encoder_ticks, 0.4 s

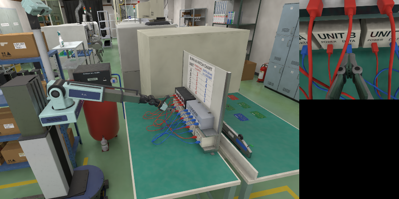R joints -1 75 118 118 -1 -19 1, 912 7 99, 83 0 -56, 0 -100 0, 0. Torso joints 715. Base. Camera 505 -1264 861, 14 89 -44, 98 -18 -4
2042,2903,118,118,2040,1830,2058,0,715,0,0,2048

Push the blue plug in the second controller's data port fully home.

2042,2894,133,133,2040,1839,2058,24,715,0,0,2048
